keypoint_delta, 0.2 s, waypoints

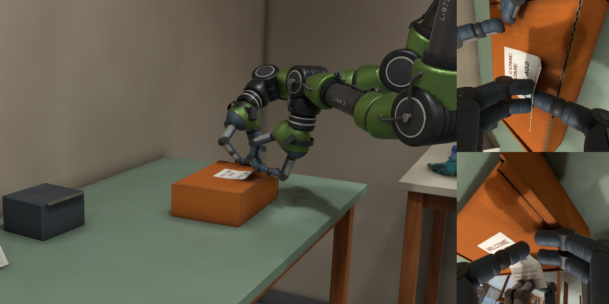R 41 370 1511, -3 89 -45, 82 28 49, 5, tips 0 -12 129, 12 10 131, -12 11 131. L 72 362 1425, -66 70 27, 64 72 -26, 0, tips 0 7 128, 12 -6 130, -12 -6 130. Base. Camera 455, 1 22 98, 100 -3 0

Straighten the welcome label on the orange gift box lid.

R501507500495497494502500499t500500500i500503502m500500500 L503497498489487507491485507t500494497i500504497m500505497 B500500500
